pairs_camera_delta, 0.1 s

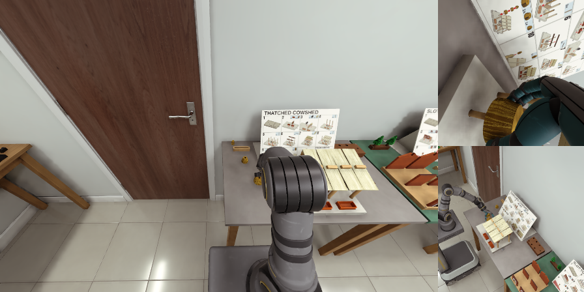R 322 149 697, 55 78 31, 49 -59 64, 51, tips 13 6 105, 20 70 105, 5 70 105. Base. Camera 663, 0 -74 -68

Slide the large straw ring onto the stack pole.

position x=-1 y=+26 z=+23 rotation rx=+0.1 ry=-0.2 rz=+0.0 grip=-15 thumb thumb_x=+1 thumb_y=+14 thumb_z=-1 index index_x=-1 index_y=-8 index_z=-1 middle middle_x=+0 middle_y=-7 middle_z=-1 | base forward=+0 left=+0 turn_left=+0.0
